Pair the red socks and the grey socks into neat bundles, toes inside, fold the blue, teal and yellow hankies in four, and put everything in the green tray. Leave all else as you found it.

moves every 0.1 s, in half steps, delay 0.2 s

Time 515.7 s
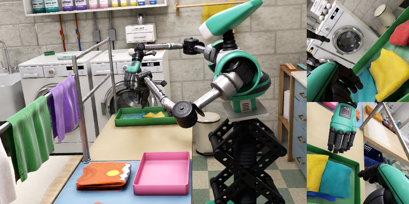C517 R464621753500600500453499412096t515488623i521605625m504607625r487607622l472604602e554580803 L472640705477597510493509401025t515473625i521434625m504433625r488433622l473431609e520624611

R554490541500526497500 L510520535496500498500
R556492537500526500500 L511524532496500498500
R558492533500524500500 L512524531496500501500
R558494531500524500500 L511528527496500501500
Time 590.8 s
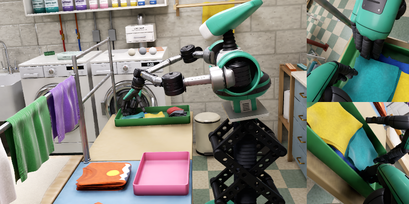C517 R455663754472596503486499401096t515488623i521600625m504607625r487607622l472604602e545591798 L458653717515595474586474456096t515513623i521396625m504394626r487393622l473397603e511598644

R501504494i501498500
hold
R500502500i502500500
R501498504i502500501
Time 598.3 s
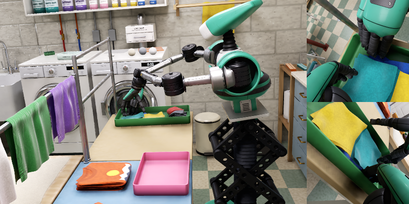C517 R457662757473596507486503401096t515488623i522606624m504607625r487607622l472604602e547591800 L458653717515595474586474456096t515513623i521396625m504394626r487393622l473397603e511599644

R494504502i499494502
R494504502i499493502
R494502502i499491502
R493502503i499491502
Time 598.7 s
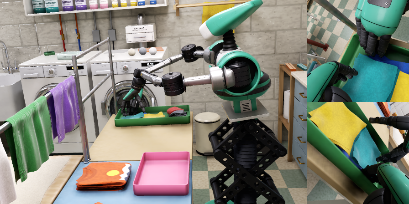C517 R456662757473596506486503401096t515488623i521604624m504607625r487607622l472604602e546591799 L458653717515595474586474456096t515513623i521396625m504394626r487393622l473397603e511599644

R493504503i499491502
R495504504i499490503
R494504502i499490503
R493504503i499491502
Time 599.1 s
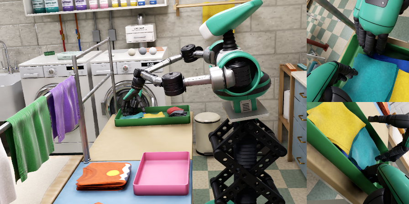C517 R455662757473596506486503401096t515488623i521600626m504607625r487607622l472604602e546591799 L458653717515595474586474456096t515513623i521396625m504394626r487393622l473397603e511599644

R493506503
R491506505i499494501
R491506505i498495501
R491506505
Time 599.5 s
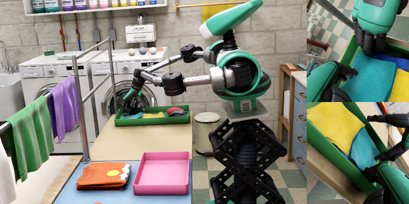C517 R455662757473596506486502401096t515488623i522598626m504607625r487607622l472604602e545591798 L458653717515595474586474456096t515513623i521396625m504394626r487393622l473397603e511599644

R491506505i498496500
R491506505
R493502503i498497500
R495498504i498496501
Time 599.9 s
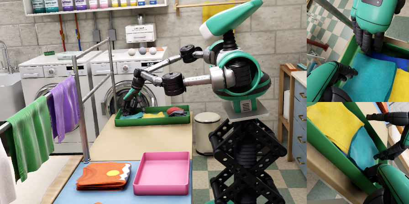C517 R454662758473596506486502401096t515488623i521598626m504607625r487607622l472604602e544591798 L458653717515595474586474456096t515513623i521396625m504394626r487393622l473397603e511599644

R497492503i499495501
R500486503i500496501
R501474502i501505499
R501468502i501509498
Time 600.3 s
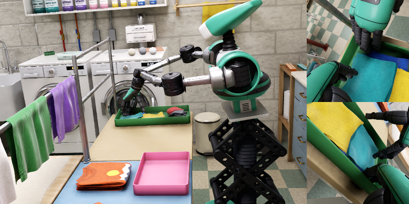C517 R453661758473596507486503401096t515488623i519594627m504607625r487607622l472604602e544591798 L458653717516595474586474456096t515513623i521396625m504394626r487393622l473397603e511599644

R504464505i501510498
R503466507e509482505
R502472509
R499478508
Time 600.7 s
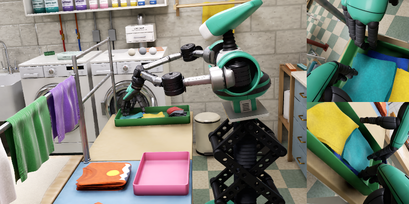C517 R453653760473596507486504401096t515488623i521606624m504607625r487607622l472604602e546588799 L458653717515595474586474456096t515513623i521396625m504394626r487393622l473397603e511598644

R499488506
hold
hold
hold
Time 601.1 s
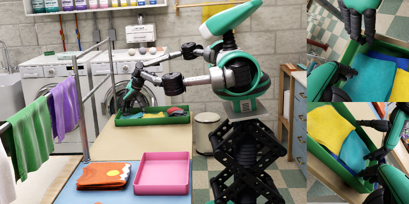C517 R453651761473596507486503401096t515488623i521606624m504607625r487607622l472604602e546587799 L458653717515595474586474456096t515513623i521396625m504394626r487393622l473397603e511598644

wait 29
R512498498 L500498497
R523500497 L499496493
R530502496 L500494490
R533504497 L500492490
R535506495 L500492490
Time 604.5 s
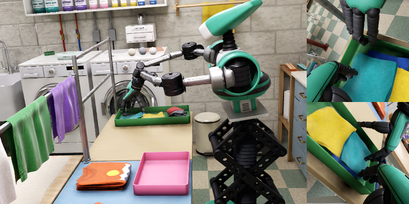C517 R456651760473596507486504401096t515488623i521606624m504607625r487607622l472604602e549587801 L458653717515595474586474456096t515513623i521396625m504394626r487393622l473397603e511598642

R536508497 L500494490
R537514496499496498500 L501494492
R535520495500494500500 L501496492
R527526496500494500500
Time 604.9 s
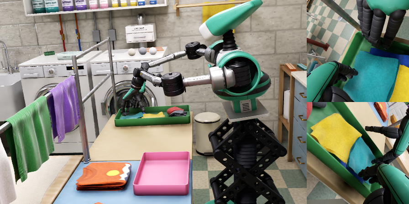C517 R463653760473596507486504401096t515488623i521606624m504607625r487607622l472604602e555588804 L458652715515595474586474456096t515513623i521396625m504394626r487393622l473397603e511598640

R517526496
R510526497
R506524498
R503518497e496498498 L500498500
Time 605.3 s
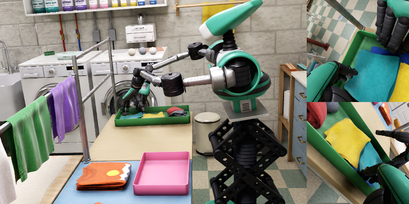C517 R468659759473596506489504401096t515488623i521606624m504607625r487607622l472604602e557590805 L458651714516595474586474456096t515513623i521396625m504394626r487393622l473397603e511598640

R502514499
R502510499i501500500
R502508499
R502504499i501499500
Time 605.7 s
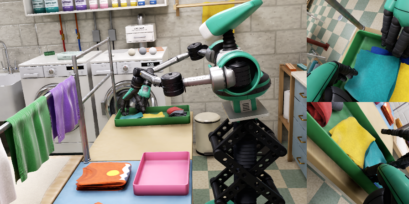C517 R469662758473596506489503401096t515488623i521606624m504607625r487607622l472604602e557589805 L458651714515595474586474456096t515513623i521396625m504394626r487393622l473397603e511598640

R504504499
R506504498
R509502498
R509502498i502498501
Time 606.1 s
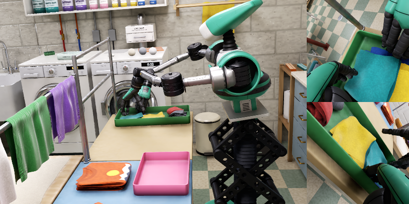C517 R469662758473596506489503401096t515488623i520607623m504607625r487607622l472604602e557590805 L458651714516595474586474456096t515513623i521396625m504394626r487393622l473397603e511598640

R507502497
R507502497i503498501
Ri503498501
R507502499i503497501
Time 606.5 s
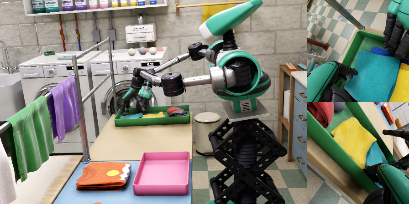C517 R470662757473596506489503401096t515488623i520606624m504607625r487607622l472604602e558590805 L458651714516595474586474456096t515513623i521396625m504394626r487393622l473397603e511598640

R509502498i503496501
R509502498i503495501
R509502498i503494502
R507502499i503494502
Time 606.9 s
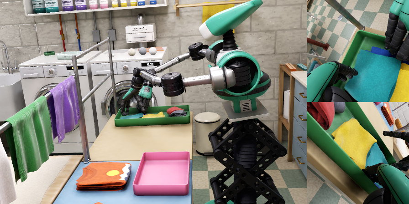C517 R471662757473596506489503401096t515488623i520605624m504607625r487607622l472604602e559590806 L458651714516595474586474456096t515513623i521396625m504394626r487393622l473397603e511598640

R507504499i503493502
R507504499i503493502
R509504498i502492502
R509504498i502492502
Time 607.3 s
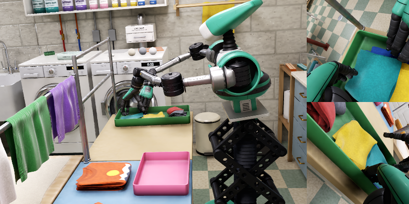C517 R472662757472596506489503401096t515488623i521602625m504607625r487607622l472604602e560590806 L458651714516595474586474456096t515513623i521396625m504394626r487393622l473397603e511598640

R507504499
R507504499i502494501
R507504499i502494501
R508506501
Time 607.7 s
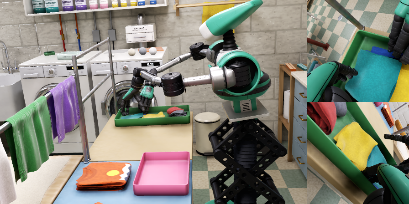C517 R473662756472596506489503401096t515488623i521598626m504607625r487607622l472604602e561590807 L458651714516595474586474456096t515513623i521396625m504394626r487393622l473397603e511598640

R508506501i502494502
Ri502495501
hold
Ri502497500
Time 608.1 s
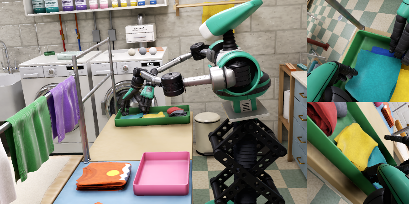C517 R474662756472596506488502401096t515488623i521596627m504607625r487607622l472604602e561590807 L458651714516595474586474456096t515513623i521396625m504394626r487393622l473397603e511598640

hold
Ri502496501
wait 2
Ri502497501
hold
